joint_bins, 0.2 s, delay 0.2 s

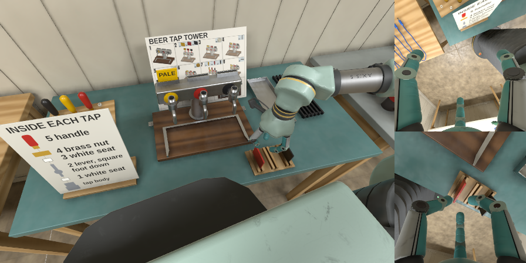R joints 96 76 -115 134 -129 89 -48, 317 -349 133, 0 0 -100, -15 -99 0, 35, tips 0 -26 146, 22 13 147, -22 13 147. L joints -12 133 40 91 -96 135 -112, 363 366 563, 0 0 -100, 0 -100 0, 142, tips 0 82 147, 71 -41 147, -71 -41 147. Torso joints 385. Base. Head -21 54. Camera 91 -27 650, 55 -21 -81, -35 -94 0

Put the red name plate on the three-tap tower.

128 128 128 128 128 128 129 64 128 128 128 128 128 128 128 128 128 128 128 128 128 128 128 128 255 128 128 128 128 128 128 128 128 128 128 128 128 128 128 128
